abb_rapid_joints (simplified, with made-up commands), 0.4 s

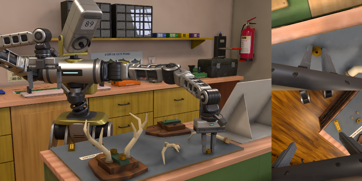R joints 117 24 -85 106 -61 98 -95, 339 -43 259, 0 0 -100, 0 100 0, 110. L joints 97 70 -116 48 -75 77 -14, 418 630 28, 0 0 -100, 19 -98 0, 23. Torso joints 357. Base. Camera 1557 436 456, -98 -8 -17, -8 100 0
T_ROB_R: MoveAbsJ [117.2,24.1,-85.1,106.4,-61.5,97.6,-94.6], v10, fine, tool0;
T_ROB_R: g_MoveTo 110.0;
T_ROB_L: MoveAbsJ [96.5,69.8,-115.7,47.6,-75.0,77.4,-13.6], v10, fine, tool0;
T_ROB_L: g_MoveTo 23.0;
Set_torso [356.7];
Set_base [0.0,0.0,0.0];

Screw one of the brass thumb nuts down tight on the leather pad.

T_ROB_L: MoveAbsJ [109.6,73.2,-112.8,51.8,-83.3,90.4,-11.6], v300, fine, tool0;
T_ROB_L: g_MoveTo 0.0;
